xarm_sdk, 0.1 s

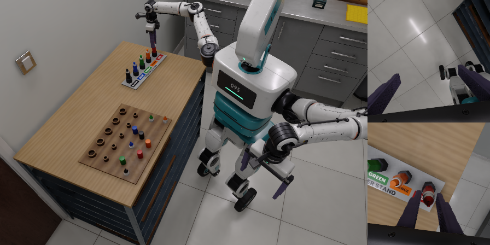R -4 -784 100, 0 0 -100, -79 -62 0, 33. L 388 327 308, 0 0 -100, 0 -100 0, 128. Base. Camera 865 448 1129, -43 -46 -78, -74 67 1
right.set_servo_cartesian([-4.1, -784.3, 100.2, -180.0, -0.1, -51.9])
right.set_gripper_position(220)
left.set_servo_cartesian([387.8, 326.7, 308.3, -180.0, 0.0, 0.0])
left.set_gripper_position(850)
base.move(0.0, 0.0, 0.0)

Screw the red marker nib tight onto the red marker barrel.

right.set_servo_cartesian([-3.7, -783.7, 100.2, -180.0, -0.1, -36.4])
right.set_gripper_position(260)
